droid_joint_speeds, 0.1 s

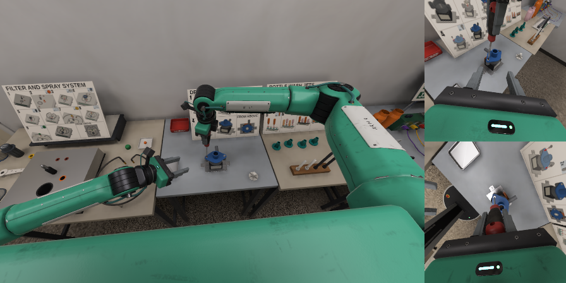R joints 81 22 -92 100 -100 85 13, 542 -20 1099, 1 1 -100, 91 -42 0, 33. L joints 31 58 -68 133 -155 30 29, 438 90 1074, 48 -72 -50, -83 -56 1, 55. Torso joints 839. Base. Head -5 53. Camera 129 -6 1622, 60 -6 -80, -9 -100 0

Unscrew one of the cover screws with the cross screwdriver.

[0.08, -0.02, -0.10, -0.02, 0.05, -0.07, -2.04, 1.00, 0.00, 0.00, 0.00, 0.00, 0.00, -0.01, 0.00, 0.50, 0.000, 0.000, 0.000, 0.00, 0.00, 0.00]
